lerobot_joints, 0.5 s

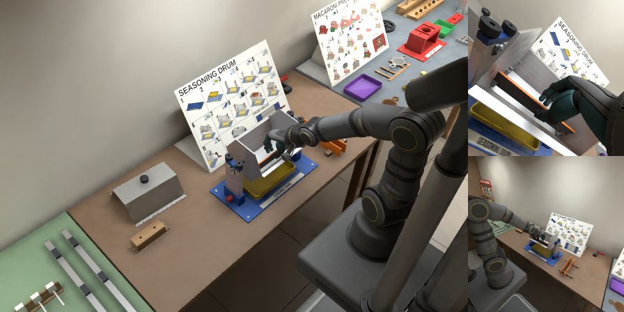R joints 23 -9 22 142 -2 2 8, 436 0 144, 13 0 -99, 99 -10 13, 16, tips 12 25 104, 20 54 105, 5 54 105. Torso joints 520. Base. Camera -169 741 1116, 50 -48 -72, -70 -72 -1
{"j1.pos": 22.9, "j2.pos": -8.9, "j3.pos": 21.6, "j4.pos": 141.7, "j5.pos": -2.1, "j6.pos": 2.2, "j7.pos": 7.9, "grip.pos": 20, "thumb_x.pos": 12.4, "thumb_y.pos": 24.8, "thumb_z.pos": 104.3, "index_x.pos": 19.7, "index_y.pos": 54.0, "index_z.pos": 105.0, "middle_x.pos": 5.3, "middle_y.pos": 53.6, "middle_z.pos": 105.0, "t1.pos": 519.5, "forward.pos": 0.0, "left.pos": 0.0, "turn_left.pos": 0.0}

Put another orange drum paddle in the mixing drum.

{"j1.pos": 11.9, "j2.pos": -14.8, "j3.pos": 7.6, "j4.pos": 126.2, "j5.pos": 0.7, "j6.pos": 29.0, "j7.pos": -4.3, "grip.pos": 20, "thumb_x.pos": 12.3, "thumb_y.pos": 24.3, "thumb_z.pos": 104.4, "index_x.pos": 19.8, "index_y.pos": 54.2, "index_z.pos": 105.0, "middle_x.pos": 5.2, "middle_y.pos": 53.7, "middle_z.pos": 105.1, "t1.pos": 519.5, "forward.pos": -0.1, "left.pos": 0.2, "turn_left.pos": 0.0}
